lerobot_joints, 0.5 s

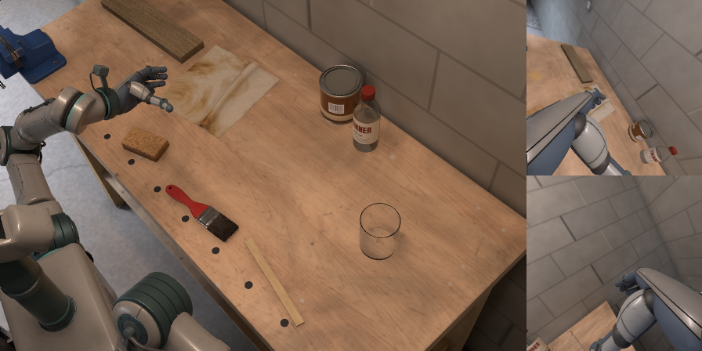R joints 154 -12 -62 126 -99 108 94, 478 -375 250, 59 75 -30, 80 -58 15, 93, tips 15 -10 122, 21 103 119, 4 105 123, -13 105 119, -28 101 98. L joints 159 96 74 137 35 116 -76, 435 320 319, 85 -38 -35, -27 -90 33, 93, tips 15 37 105, 21 -130 100, 4 -131 103, -13 -131 101, -31 -122 79. Torso joints 719. Camera 265 -585 1253, 20 54 -82, 87 -48 -11
{"right_j1.pos": 153.6, "right_j2.pos": -11.6, "right_j3.pos": -62.3, "right_j4.pos": 125.8, "right_j5.pos": -99.3, "right_j6.pos": 108.3, "right_j7.pos": 93.9, "right_grip.pos": 100, "right_thumb_x.pos": 14.8, "right_thumb_y.pos": -9.7, "right_thumb_z.pos": 122.0, "right_index_x.pos": 21.3, "right_index_y.pos": 103.4, "right_index_z.pos": 119.1, "right_middle_x.pos": 3.9, "right_middle_y.pos": 105.1, "right_middle_z.pos": 122.9, "right_ring_x.pos": -12.6, "right_ring_y.pos": 105.3, "right_ring_z.pos": 119.5, "right_little_x.pos": -28.4, "right_little_y.pos": 101.5, "right_little_z.pos": 98.4, "left_j1.pos": 159.2, "left_j2.pos": 95.9, "left_j3.pos": 73.7, "left_j4.pos": 137.5, "left_j5.pos": 34.7, "left_j6.pos": 116.2, "left_j7.pos": -76.1, "left_grip.pos": 100, "left_thumb_x.pos": 15.0, "left_thumb_y.pos": 36.9, "left_thumb_z.pos": 105.2, "left_index_x.pos": 21.3, "left_index_y.pos": -129.9, "left_index_z.pos": 99.5, "left_middle_x.pos": 4.0, "left_middle_y.pos": -131.2, "left_middle_z.pos": 103.0, "left_ring_x.pos": -12.7, "left_ring_y.pos": -131.2, "left_ring_z.pos": 100.8, "left_little_x.pos": -31.2, "left_little_y.pos": -122.2, "left_little_z.pos": 79.3, "t1.pos": 718.7}

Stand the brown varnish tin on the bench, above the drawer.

{"right_j1.pos": 153.6, "right_j2.pos": -11.5, "right_j3.pos": -62.3, "right_j4.pos": 125.8, "right_j5.pos": -99.3, "right_j6.pos": 108.3, "right_j7.pos": 93.9, "right_grip.pos": 100, "right_thumb_x.pos": 14.8, "right_thumb_y.pos": -9.7, "right_thumb_z.pos": 122.0, "right_index_x.pos": 21.3, "right_index_y.pos": 103.4, "right_index_z.pos": 119.1, "right_middle_x.pos": 3.9, "right_middle_y.pos": 105.1, "right_middle_z.pos": 122.9, "right_ring_x.pos": -12.6, "right_ring_y.pos": 105.3, "right_ring_z.pos": 119.5, "right_little_x.pos": -28.4, "right_little_y.pos": 101.5, "right_little_z.pos": 98.4, "left_j1.pos": 153.2, "left_j2.pos": 88.2, "left_j3.pos": 66.1, "left_j4.pos": 131.4, "left_j5.pos": 32.5, "left_j6.pos": 104.8, "left_j7.pos": -68.4, "left_grip.pos": 100, "left_thumb_x.pos": 14.8, "left_thumb_y.pos": 23.0, "left_thumb_z.pos": 115.2, "left_index_x.pos": 21.3, "left_index_y.pos": -115.0, "left_index_z.pos": 112.3, "left_middle_x.pos": 4.0, "left_middle_y.pos": -116.3, "left_middle_z.pos": 116.1, "left_ring_x.pos": -12.7, "left_ring_y.pos": -116.4, "left_ring_z.pos": 112.5, "left_little_x.pos": -28.1, "left_little_y.pos": -112.0, "left_little_z.pos": 90.5, "t1.pos": 718.7}
